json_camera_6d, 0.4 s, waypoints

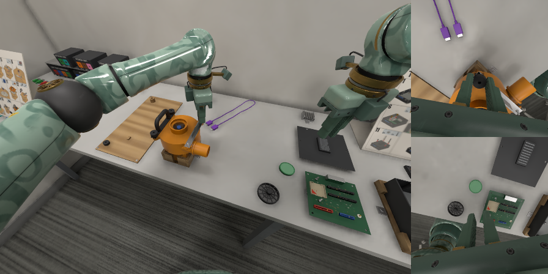R 302 -12 378, 2 67 74, 99 -14 9, 14. L -15 -70 526, 0 67 75, 21 73 -65, 23. Base. Head 0 48. Camera 1292, 0 -67 -74
{"right": {"position": [0.302, -0.012, 0.378], "rotation": [-0.166, -0.732, 0.661, 0.986, -0.140, 0.093], "gripper": 0.014}, "left": {"position": [-0.015, -0.070, 0.526], "rotation": [0.979, -0.155, 0.135, 0.205, 0.729, -0.653], "gripper": 0.023}, "base": [0.000, 0.000, 0.000], "head": [-0.001, 0.836]}

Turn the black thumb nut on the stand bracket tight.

{"right": {"position": [0.302, -0.012, 0.377], "rotation": [-0.162, -0.728, 0.666, 0.987, -0.134, 0.094], "gripper": 0.014}, "left": {"position": [-0.014, -0.068, 0.526], "rotation": [0.918, -0.297, 0.264, 0.397, 0.683, -0.612], "gripper": 0.033}, "base": [0.000, 0.000, 0.001], "head": [-0.001, 0.836]}
